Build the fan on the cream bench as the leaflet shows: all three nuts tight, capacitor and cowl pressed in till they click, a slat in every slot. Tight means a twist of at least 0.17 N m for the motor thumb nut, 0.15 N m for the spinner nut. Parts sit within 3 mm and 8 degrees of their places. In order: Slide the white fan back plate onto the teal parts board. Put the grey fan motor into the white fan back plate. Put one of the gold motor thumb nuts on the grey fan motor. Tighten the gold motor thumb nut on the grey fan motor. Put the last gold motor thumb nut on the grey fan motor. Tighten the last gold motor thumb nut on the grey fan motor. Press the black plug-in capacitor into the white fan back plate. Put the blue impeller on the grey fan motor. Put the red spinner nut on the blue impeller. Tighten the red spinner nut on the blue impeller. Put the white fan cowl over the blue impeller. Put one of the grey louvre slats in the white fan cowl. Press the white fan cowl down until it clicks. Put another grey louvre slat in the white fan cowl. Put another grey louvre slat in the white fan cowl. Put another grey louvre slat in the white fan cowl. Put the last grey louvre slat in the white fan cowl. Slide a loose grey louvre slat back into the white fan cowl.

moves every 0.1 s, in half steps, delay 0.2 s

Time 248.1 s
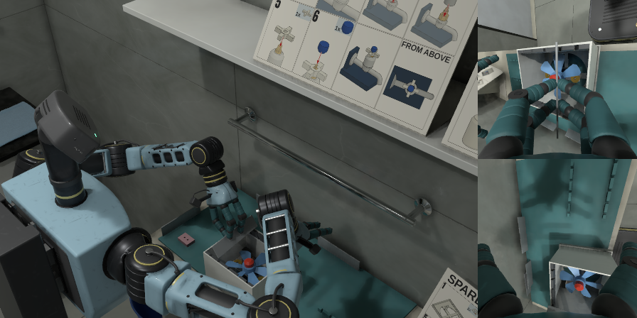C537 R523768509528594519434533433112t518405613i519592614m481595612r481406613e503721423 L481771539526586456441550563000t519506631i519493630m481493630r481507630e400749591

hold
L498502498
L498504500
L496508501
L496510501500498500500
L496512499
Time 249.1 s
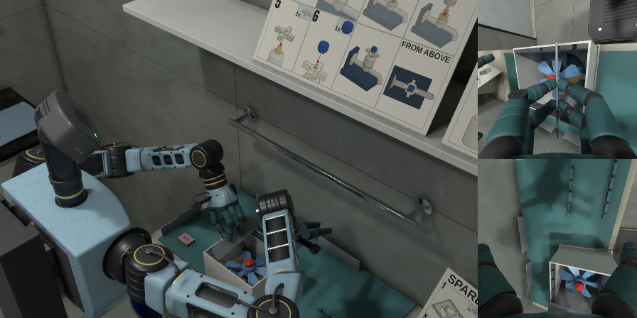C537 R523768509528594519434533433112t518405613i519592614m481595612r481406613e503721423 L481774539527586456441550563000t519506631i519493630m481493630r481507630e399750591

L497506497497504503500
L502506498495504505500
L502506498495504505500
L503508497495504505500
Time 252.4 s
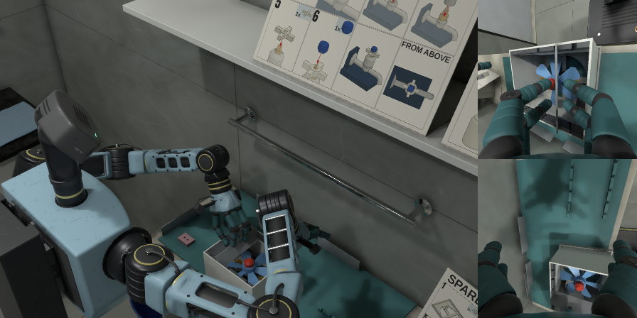C537 R523768509527594519434533433112t518419622i519580623m481582621r481419622e503721423 L481777539522586453441550563017t519517631i519483630m481483631r481516631e399750591

Rt500513505i500487506m500488507r500514506 L423530587549490491500
Rt500514503i500486504m500487504r500515504 L415540597556488492500
Rt500511500i500488501m500487502r500512501 L412542603555490498500
Rt500511499i500487500m500488500r500513500 L411540608549490508500
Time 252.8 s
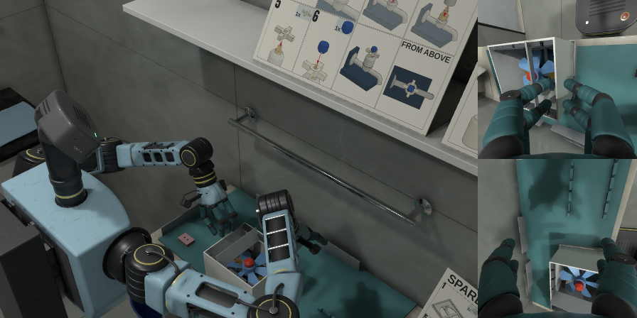C537 R523768509527594519434533433112t518436631i519567630m481568630r481433630e503721423 L471779552528592473440539570018t519517631i519483630m481483631r481516631e387749599

Rt500511500i500489500m500488500r500512500 L412540610535494521500
Rt500513500i500488500m500488500r500512500 L413538607523494530500
Rt500513500i500488500m500488500r500512500 L416534603512496536500
Rt500512500i500488500m500488500r500512500 L421532595504498536500
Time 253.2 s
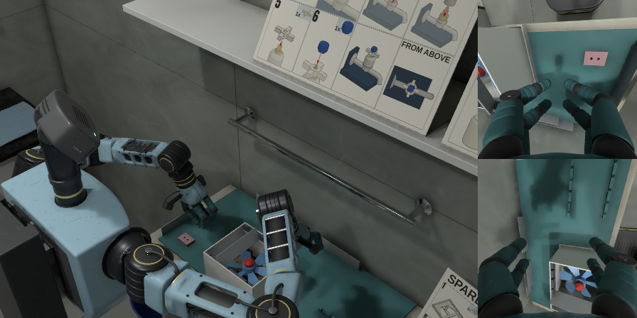C537 R523768509527594519434533433085t518451631i519552631m481553631r481449631e503721423 L457785569525597498435518574018t519517631i519483630m481483631r481516631e374746604

Rt500512500i500488500m500488500r500512500 L432528581499498533500
Rt500512500i500488500m500488500r500512500 L443528566498498527500
Rt500512500i500488500m500488500r500512500 L459526546
Rt500512500i500488500m500488500r500512500 L474522528500500510500
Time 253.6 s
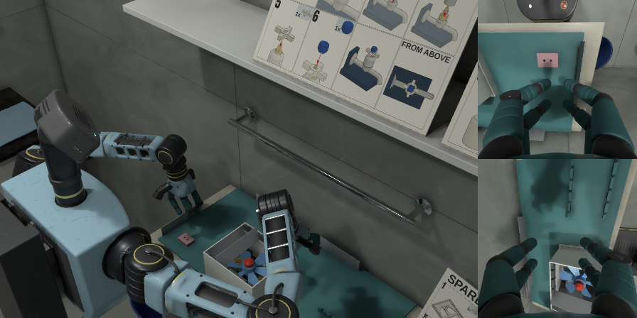C537 R523768509528594519434533433055t518467631i519538631m481539631r481463631e503721423 L444791584506600500432504573018t519517631i519483630m481483631r481516631e367744606

Rt500512500i500488500m500488500r500512500 L485514516
Rt500505500i500487500m500488500r500512500
Rt500505500i500489500m500488500r500511500
Rt500504500i500494500m500495500r500505500
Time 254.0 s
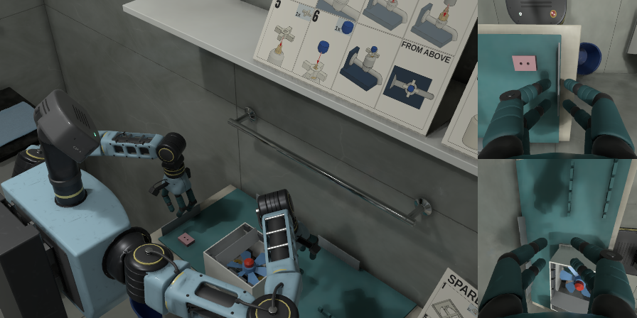C537 R523768509528594519434533433026t518482631i519524631m481525631r481477631e503721423 L440794589500600500432500573018t519517631i519483630m481483631r481516631e365744606

Rt500503500i500496500m500495500r500504500 L498500498
Rt500507497i500488496m500489496r500511496
Rt500501500i500499500m500497500r500502500
hold
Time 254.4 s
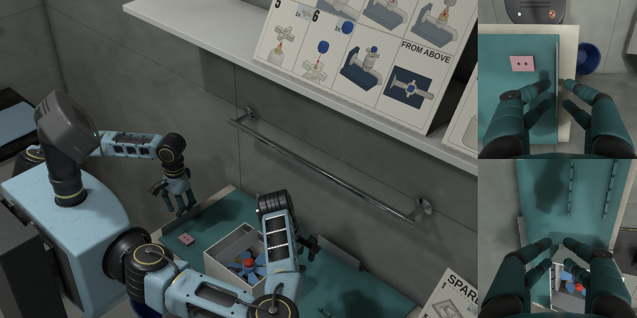C537 R523768509528594519434533433013t518486631i519515631m481516631r481485631e503721423 L440794590500600500432500573018t519517631i519483630m481483631r481516631e365744606

Rt500497501 L500500498
hold
Rt500499500
Rr500499500
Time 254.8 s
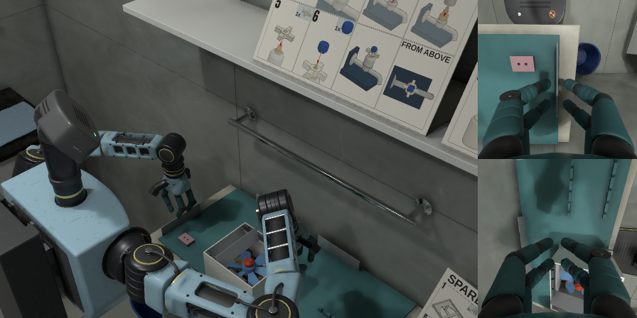C537 R523768509528594519434533433011t518486631i519514631m481513631r481487631e503721423 L440795589500600500432500573018t519517631i519483630m481483631r481516631e365744606

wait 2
L498506498
L496516499
L496526499498498498500
L496532501
L498530500
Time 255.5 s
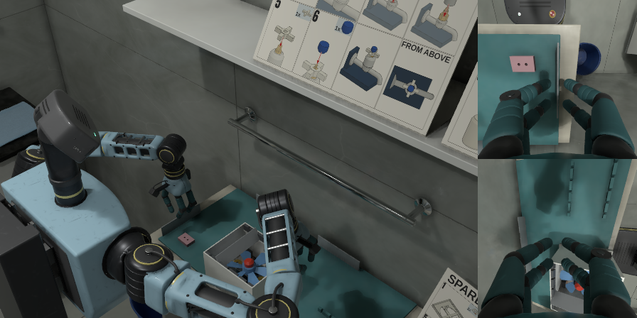C537 R523768509528594519434533433012t518486631i519514631m481514631r481486631e503721423 L440796589500600500432500573018t519517631i519483630m481483631r481516631e365745606

L498524498500500500500
L498516498
hold
hold
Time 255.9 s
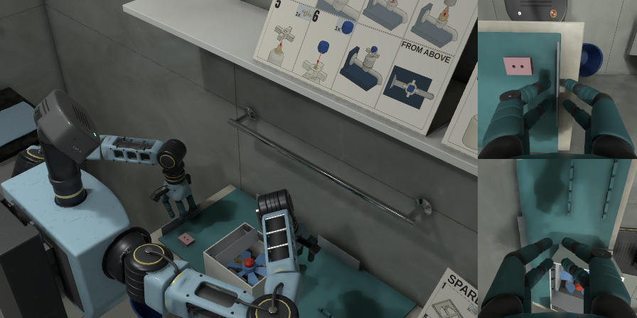C537 R523768509528594519434533433012t518486631i519514631m481514631r481486631e503721423 L440801589500600499431501573018t519517631i519483630m481483631r481516631e365747605

hold
hold
Lt500496500i500504500m500505500r500496500
hold
Lt500496500r500496500
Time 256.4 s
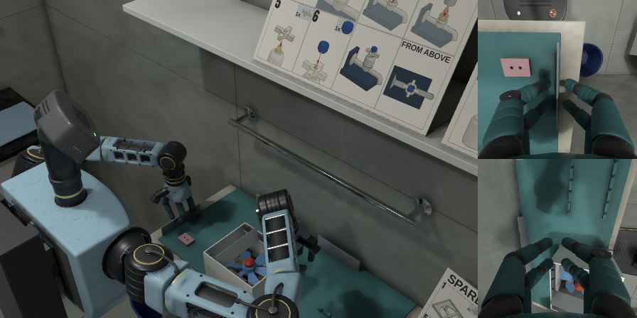C537 R523768509528594519434533433012t518486631i519514631m481514631r481486631e503721423 L440802589500600499431500573016t519516631i519484630m481484631r481516631e365747605

Lt500496500i500504500m500505500r500496500
Lt500496500m500505500r500496500
Lt500496500i500504500m500505500r500496500
Lt500496500i500504500m500505500r500496500
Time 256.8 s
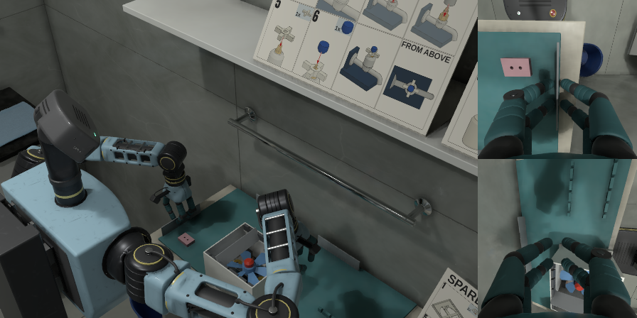C537 R523768509528594519434533433012t518486631i519514631m481514631r481486631e503721423 L440802589500600499431500573006t519511631i519488630m481490631r481511631e365747605

Lt500496500m500505500r500496500
Lt500501500i500504501m500499500r500501500
Lt500498499i500503499m500505498r500496499
Lt500491496i500512494m500515493r500487494
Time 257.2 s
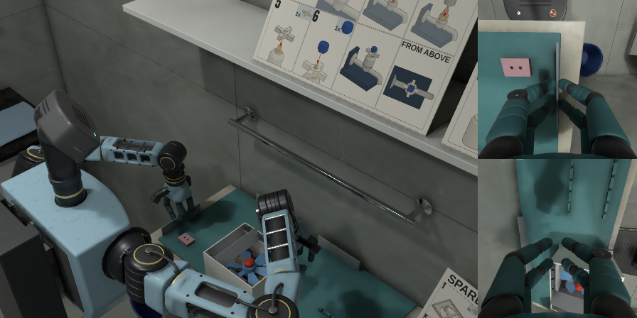C537 R523768509528594519434533433012t518486631i519514631m481514631r481486631e503721423 L440801589500600500431500573001t519508631i519491631m481492632r481509631e365747605

Lt500485493i500519489m500522488r500478488
Lt500485492i500521487m500523486r500477486
hold
Li500520488
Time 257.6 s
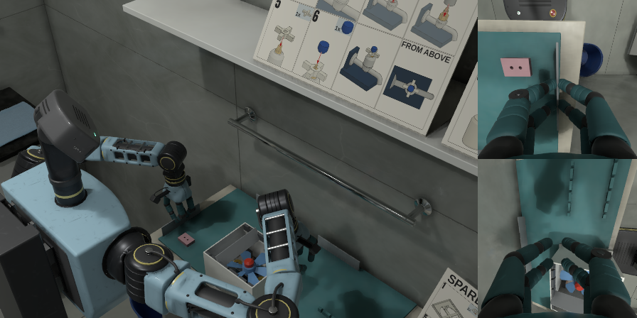C537 R523768509528594519434533433012t518486631i519514631m481514631r481486631e503721423 L440802589500600499431500573000t519506630i519493630m481494631r481507630e365747605

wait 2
L501486496
L504474491e509490504
L515460476497500497500e519488504
L528454459494500493500e527490502
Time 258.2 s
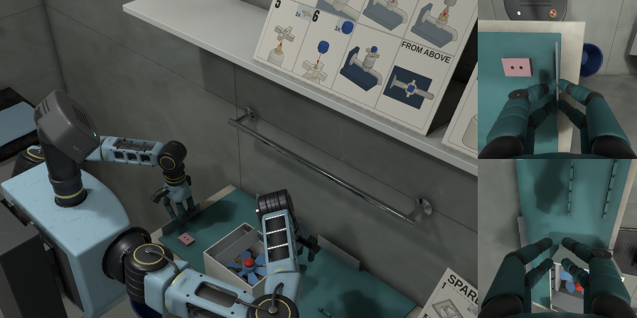C537 R523768509528594519434533433012t518486631i519514631m481514631r481486631e503721423 L440800589500600499431500573000t519506630i519493630m481494631r481507630e365746605

L545446435488500484500
L558442418480498476500
L567434403472498467500
L572428398469498462500
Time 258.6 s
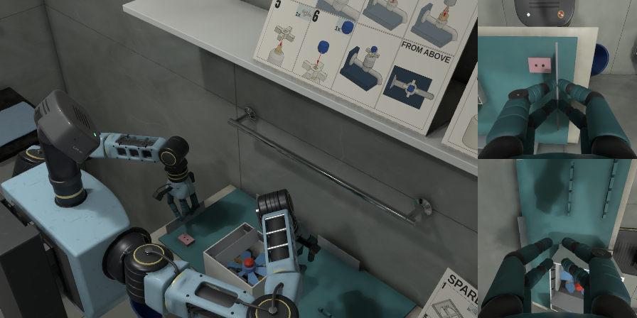C537 R523768509528594519434533433012t518486631i519514631m481514631r481486631e503721423 L447792580507600494431509572000t519506630i519493630m481494631r481507630e370745605

L573422396467498460500
L575420395467498460500
L574424400470498466500
L571430406476500473500
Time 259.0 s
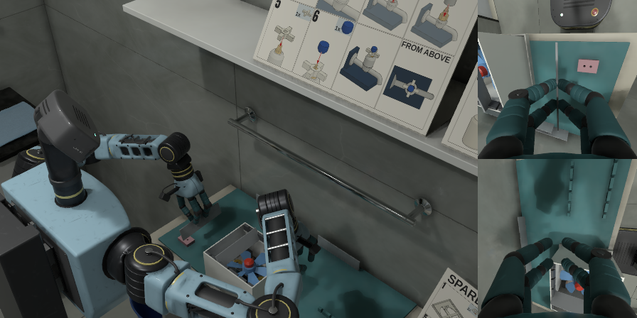C537 R523768509528594519434533433012t518486631i519514631m481514631r481486631e503721423 L460780563528594478435535567000t519506630i519493630m481494631r481507630e376747603

L563446416484500481500
L556464428
L541488446
L529502465
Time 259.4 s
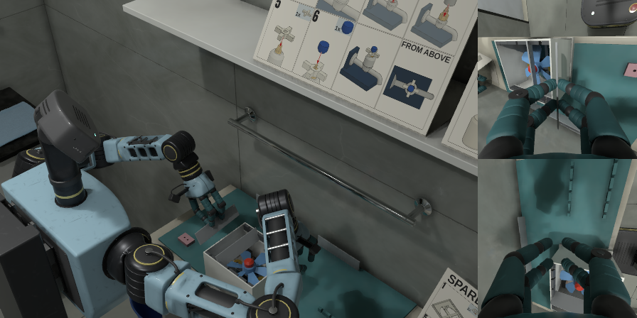C537 R523768509528594519434533433012t518486631i519514631m481514631r481486631e503721423 L471770548538587468440549563000t519506630i519493630m481494631r481507630e386748599

L515508482
hold
hold
L498500498
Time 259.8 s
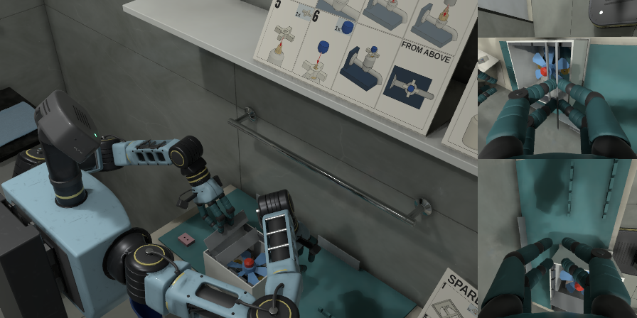C537 R523768509528594519434533433012t518486631i519514631m481514631r481486631e503721423 L475771544539586468440550563000t519506630i519493630m481494631r481507630e391749597

hold
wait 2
L498500500502502498500
L498504502
L496508501
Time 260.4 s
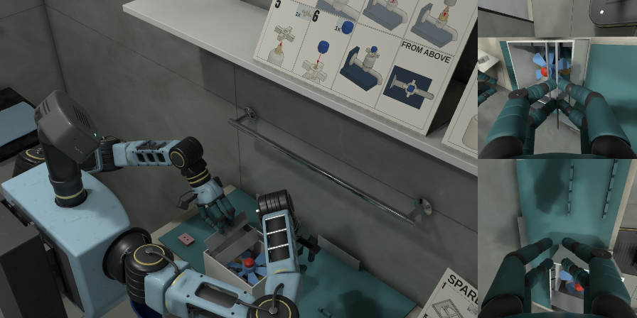C537 R523768509528594519434533433012t518486631i519514631m481514631r481486631e503721423 L475771544539586468441550563000t519506630i519493630m481494631r481507630e391749597

L496512501502500498500
L496512499
L496512499
L495510497
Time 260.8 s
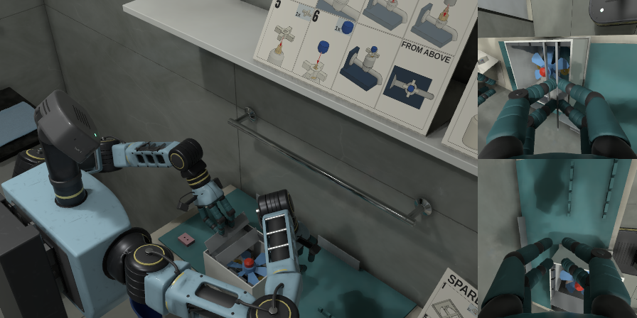C537 R523768509528594519434533433012t518486631i519514631m481514631r481486631e503721423 L475773544540586468442551563000t519506630i519493630m481494631r481507630e390750597

L495508495
L497506495497502503500
L499504496495502505500
L502506498493504506500
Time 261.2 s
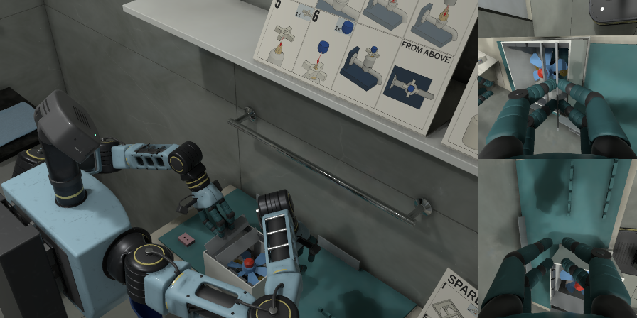C537 R523768509528594519434533433012t518486631i519514631m481514631r481486631e503721423 L475774543540586468442551563000t519506630i519493630m481494631r481507630e390750597

L503508497495504505500
L503508497t500487494i500521488
L503510497498502502500
L503510497
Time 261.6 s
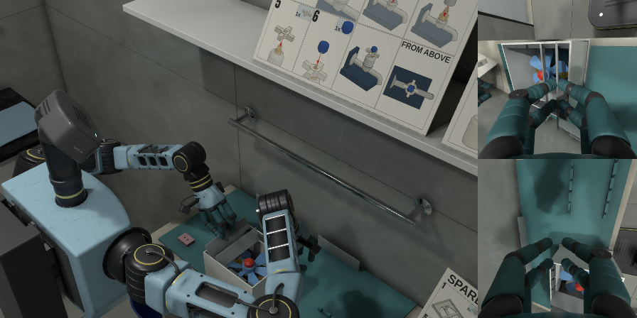C537 R523768509528594519434533433012t518486631i519514631m481514631r481486631e503721423 L476776543537586465441551563000t519506630i519493630m481494631r481507630e391751596

L503510497
L502510498
L502508498
L500504498
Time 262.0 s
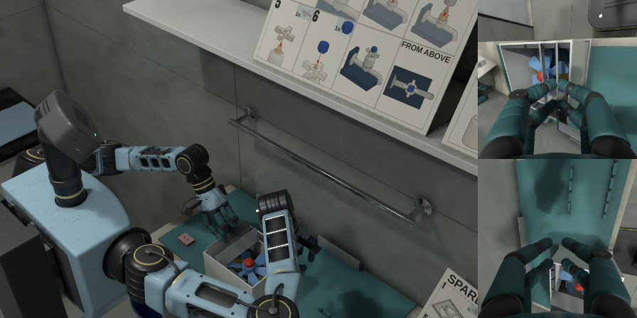C537 R523768509528594519434533433012t518486631i519514631m481514631r481486631e503721423 L477777543536586464441550563000t519506630i519493630m481494631r481507630e391751595

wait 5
L496498501
hold
hold
hold
L498496498t500491496i500514492m500515492r500485492
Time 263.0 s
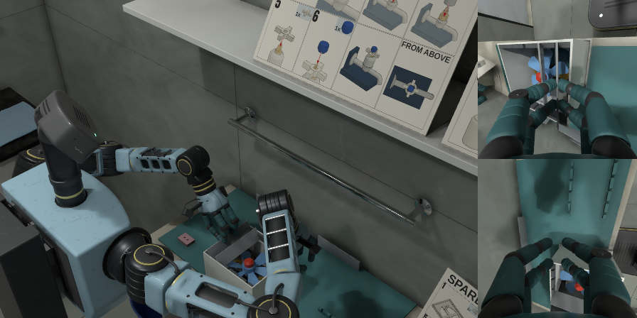C537 R523768509528594519434533433012t518486631i519514631m481514631r481486631e503721423 L477778542536586465441551563000t519506630i519493630m481494631r481507630e391752595

Lt500498499i500504498m500504498r500496498
Lt500502500i500498500m500498500r500501500
L498496498t500504500i500497500m500497500r500503500
Lt500506500i500494500m500493500r500506500
Lt500506500i500494500m500493500r500507500
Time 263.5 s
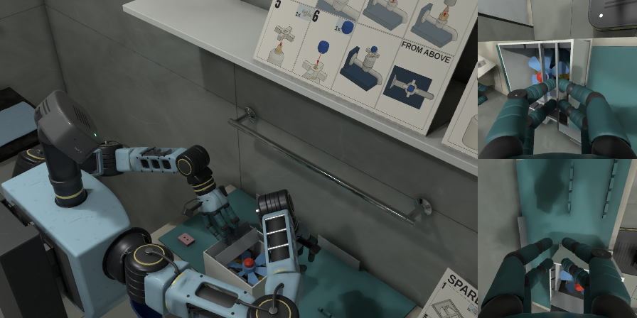C537 R523768509528594519434533433012t518486631i519514631m481514631r481486631e503721423 L477778542536586465441550563002t519509630i519491630m481491631r481509631e392751595

Li500496500m500495500r500504500
hold
L498500500t500502501i500499501
hold
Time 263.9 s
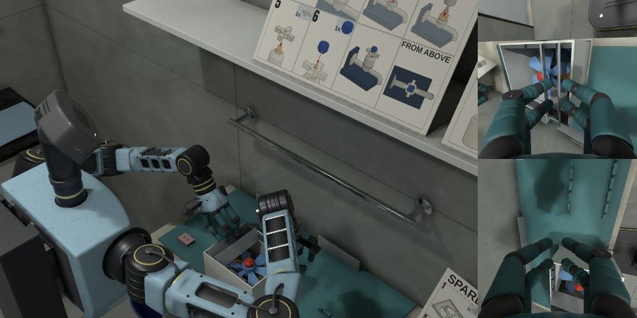C537 R523768509528594519434533433012t518486631i519514631m481514631r481486631e503721423 L477777542536586465441551563012t519514630i519485630m481485631r481514631e392751595

hold
Lt500502501
hold
Lt500503501
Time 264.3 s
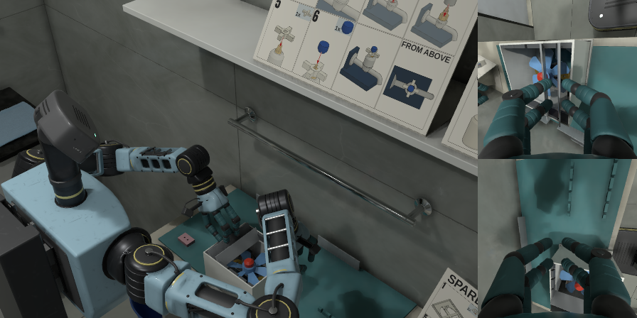C537 R523768509528594519434533433012t518486631i519514631m481514631r481486631e503721423 L477777542536586464441550563013t519514631i519485631m481485631r481515631e392751595

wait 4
Lt500504502
hold
hold
Lt500504501
hold
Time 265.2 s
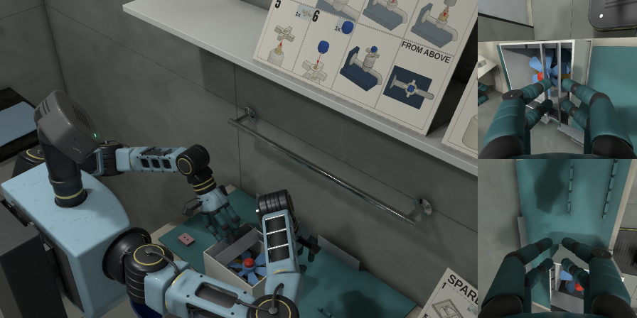C537 R523768509528594519434533433012t518486631i519514631m481514631r481486631e503721423 L477777542536586464441551563014t519514631i519485631m481485631r481515631e392751595

hold
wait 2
R498498500 L497500503t500505501
R506498507 L492492508
R514500517 L483484518
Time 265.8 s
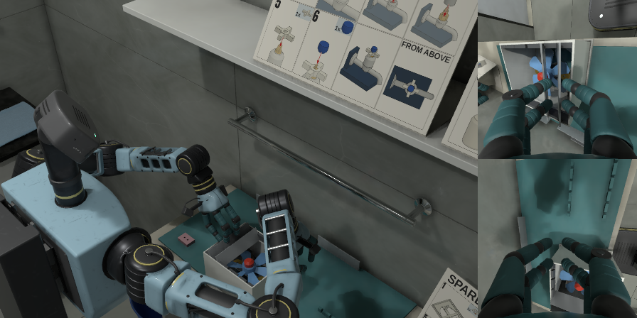C537 R523768509528594519434533433012t518486631i519514631m481514631r481486631e503721423 L477777542536586464441551563014t519514631i519485631m481485631r481515631e392751595

R527512531 L471476535
R539528545 L456474553502500500500t500500499
R553546564e528510563 L441476575515498501500t500497499
R565558580503502495500 L426480592529494500500e430464544
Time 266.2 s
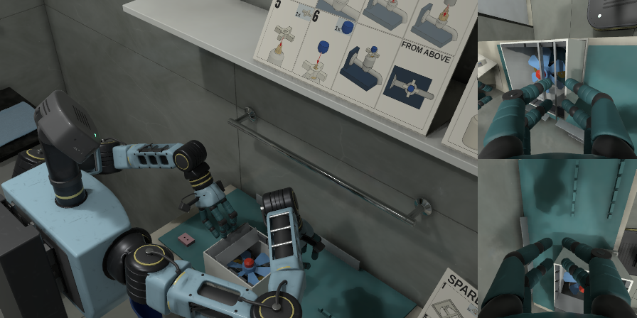C537 R527770513527594519434532432012t518486631i519514631m481514631r481486631e505722427 L474774547536586465441551563018t519519632i519485631m481485631r481515631e388750598

R571564597512502489500 L415486607545492500500t500498500
R569566608522502481500 L409490616556490502500
R563568609533502472500 L406492621561490505500t500499500
R557570600540500467500 L404492624557488508500
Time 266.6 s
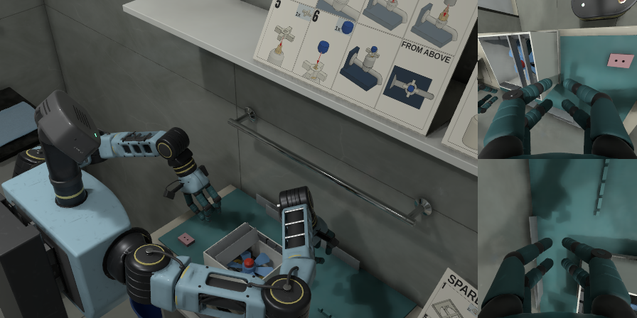C537 R539780528531593522434537435013t518486631i519514631m481514631r481486631e509725440 L461772563538591485439537570015t519516631i519485631m481485631r481515631e375744605

R547566584540500469500 L404490624550490512500
R536560568535498474500 L406488623540492514500
R523548546526498480500 L410488620530494516500
R515538530517500486500 L414488613520496516500
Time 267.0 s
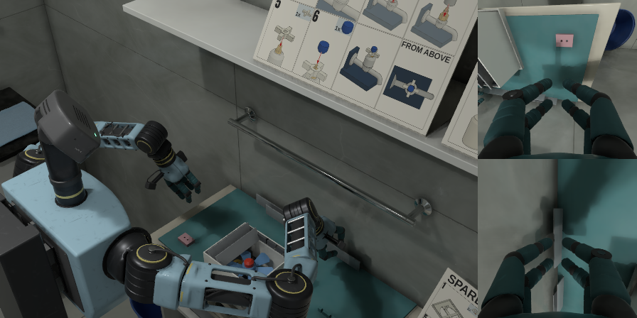C537 R548791544545580539442559445013t518486631i519515631m481514631r481486631e510732448 L446770584534593513434513574014t519515631i519485631m481485631r481515631e360738608

R507524513 L426488600513496513500
R501510506505500497500 L437488584509496512500
L454490561
L466492542
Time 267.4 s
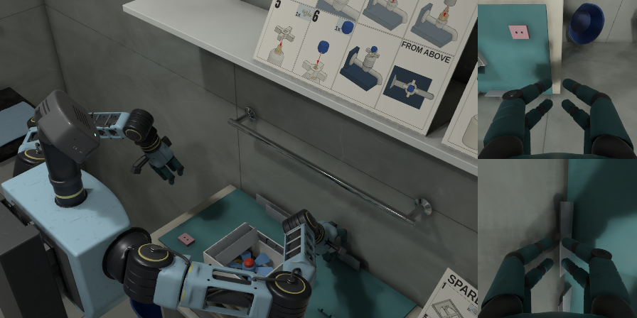C537 R550796548549575545445566449013t518486631i519515631m481514631r481486631e509736450 L433769601526594522432502573014t519515631i519485631m481485631r481515631e346733608

R500500498 L481494525
hold
hold
L498500498500500500500
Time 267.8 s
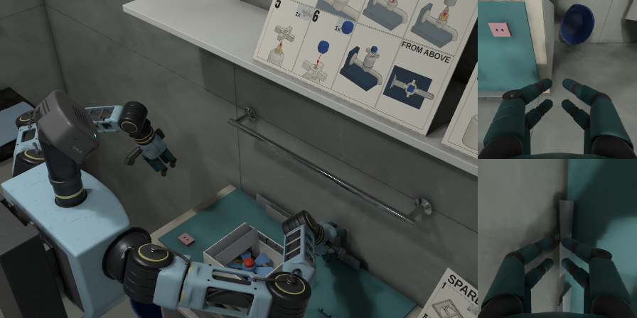C537 R550796548549575545445567449013t518486631i519515631m481514631r481486631e509736450 L429768607524594523431500573014t519515631i519485631m481485631r481515631e342731607

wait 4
R500498498 L500500498
hold
hold
R502504500
R502512500 L500498498
R502516500
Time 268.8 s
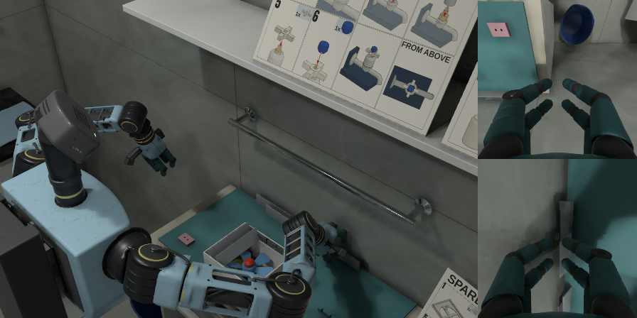C537 R550796548549575546445567449013t518486631i519515631m481514631r481486631e509736450 L429768607524594523431500573014t519515631i519485631m481485631r481515631e342731607

R502518500
R502520498
R500520498
R500516498
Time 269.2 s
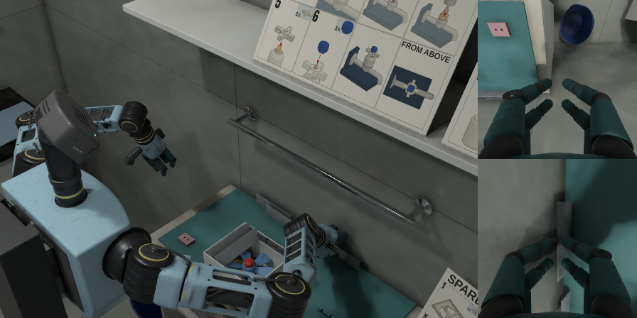C537 R551799548549575545445567449013t518486631i519515631m481514631r481486631e509737450 L429768607524594523431500573014t519515631i519485631m481485631r481515631e342731607

R500510498
hold
R498502498
R495502495
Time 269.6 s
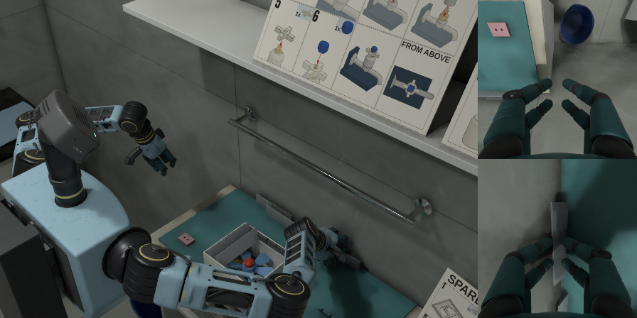C537 R551801548549574546445567449013t518485631i519515631m481514631r481485631e509738451 L429768607524594523431500573014t519515631i519485631m481485631r481515631e342731607

R492502493
R490502490t500501500
R492500490r500501500
R492500493500500500500
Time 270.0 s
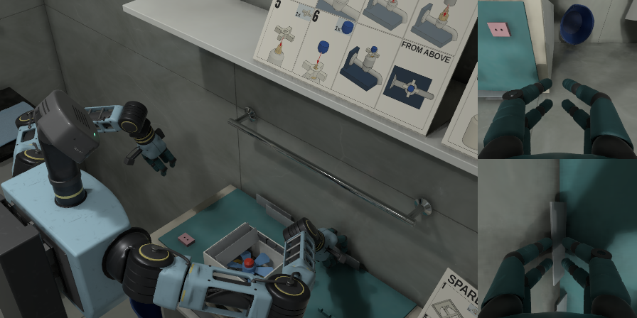C537 R550802547549574546446567449013t519485631i519515631m481514631r481485631e509738450 L429768607524594523431500573014t519515631i519485631m481485631r481515631e342731607

R497496497
R500494500
R502492502
hold
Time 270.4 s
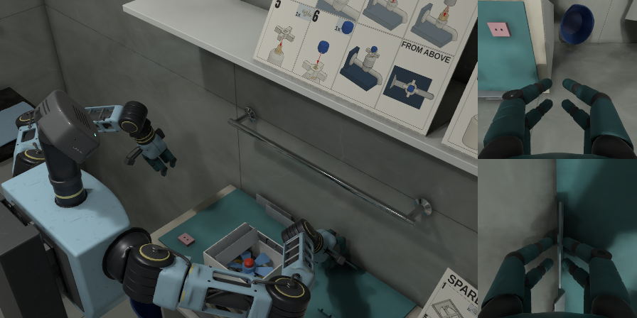C537 R550802546549574546446567449012t518486631i519515631m481514631r481486631e509738449 L429768607524594523431500573014t519515631i519485631m481485631r481515631e342731607

R500496502
R500502502
R502506502
R502508502
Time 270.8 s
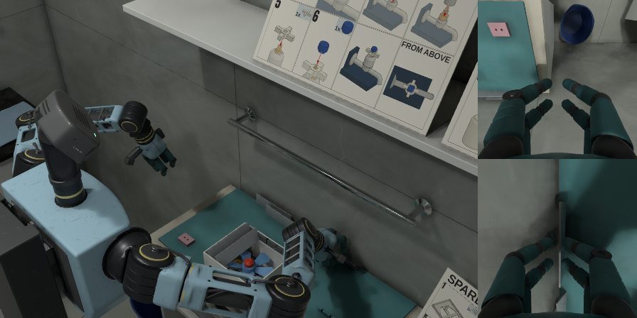C537 R550801547549574546446567449012t518486631i519515631m481514631r481486631e509738450 L429768607524594523431500573014t519515631i519485631m481485631r481515631e342731607

R502510502
hold
hold
hold
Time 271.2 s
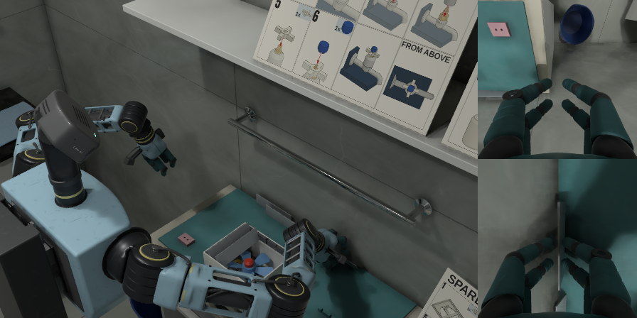C537 R551803547549574546446567449012t518486631i519515631m481514631r481486631e509739451 L429768607524594523431500573014t519515631i519485631m481485631r481515631e342731607

R498498498
hold
hold
Rt500501500i500498500m500498500r500501500
Rt500505500i500494500m500495500r500505500
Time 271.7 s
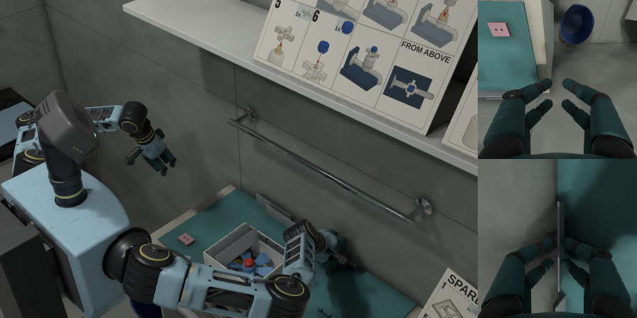C537 R551803547549574546446567449012t518486631i519515631m481514631r481486631e509739451 L429768607524594523431500573014t519515631i519485631m481485631r481515631e342731607

Rm500495500r500505500
Rt500505500i500494500m500495500r500505500
Rt500505500i500494500m500495500r500505500
Rt500505500m500495500r500505500
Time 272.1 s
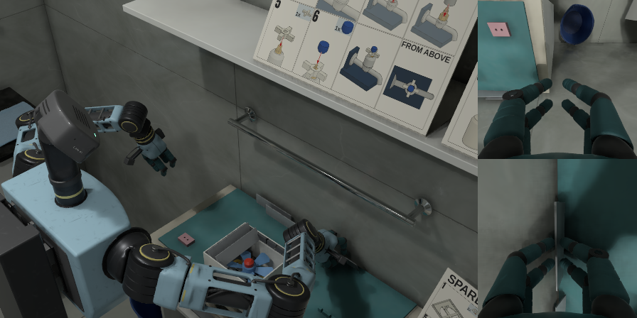C537 R551803547549574546446567449003t518490631i519510631m481510631r481490631e509739451 L429768607524594523431500573014t519515631i519485631m481485631r481515631e342731607

Rt500503498i500493497m500494497r500506497
Rt500508495i500484491m500485492r500514492
Rt500514492i500476485m500478486r500522487
Rt500515492i500477486m500477486r500522487
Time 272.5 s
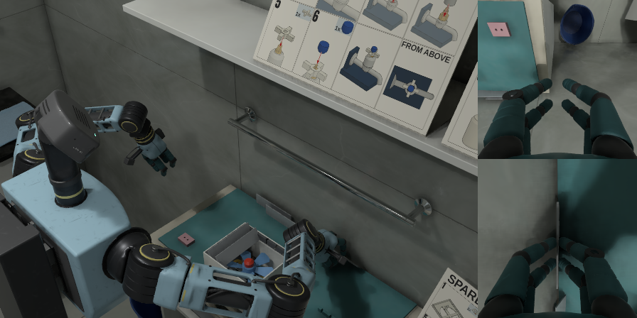C537 R551803547549574546446567449000t518492631i519508632m481508632r481492631e509739451 L429768607524594523431500573014t519515631i519485631m481485631r481515631e342731607

Rm500478487
hold
Rt500514493
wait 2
R497486497
R494472491503504503500
R485454481507510515500e503476477
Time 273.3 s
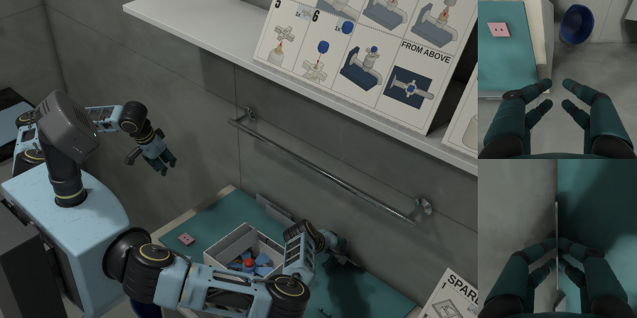C537 R551803547549574546446567449000t518493630i519506631m481506631r481493630e509739450 L429768607524594523431500573014t519515631i519485631m481485631r481515631e342731607

R474444467510518526500e502468463
R461434455513528540500
R453430447515534550500
R447428446517542558500
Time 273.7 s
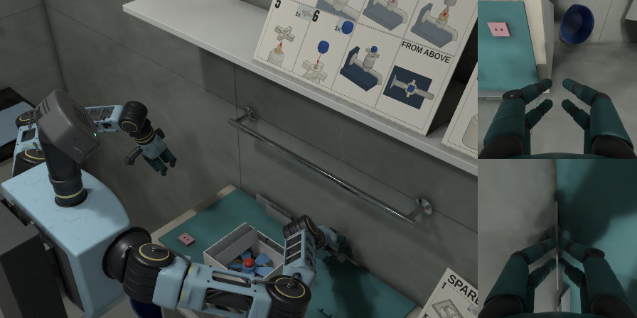C537 R548796544545577545437563456000t518493630i519506631m481506631r481493630e509734445 L429768607524594523431500573014t519515631i519485631m481485631r481515631e342731607

R443428447516546562500
R442428451512548563500
R441430456510550565500
R442432460508552564500
